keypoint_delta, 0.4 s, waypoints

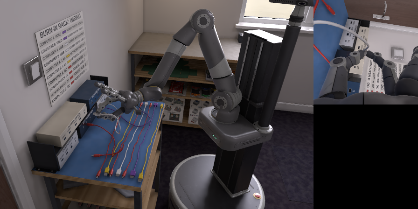R -227 615 922, -81 8 -58, -2 -99 -12, 2, tips 0 -15 175, 30 127 155, 0 10 178, -30 126 156. Base. Camera 756, 1 52 85, 100 -3 0

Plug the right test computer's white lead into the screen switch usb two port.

R487526499492474508493483513t500535479i500500500m500449462 B500500500
